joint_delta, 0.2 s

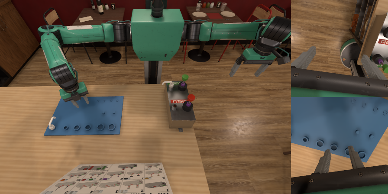R joints 113 64 -108 100 -80 91 5, 571 -407 172, 0 0 -100, -49 87 0, 42. L joints 118 67 -91 104 -72 111 -139, 501 400 317, 0 0 -100, 0 -100 0, 110. Torso joints 604. Base. Camera 987 -64 758, -62 -1 -79, -1 100 -1

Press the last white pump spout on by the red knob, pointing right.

R496514482434487490488500 L500500500500500500500500 B500500500
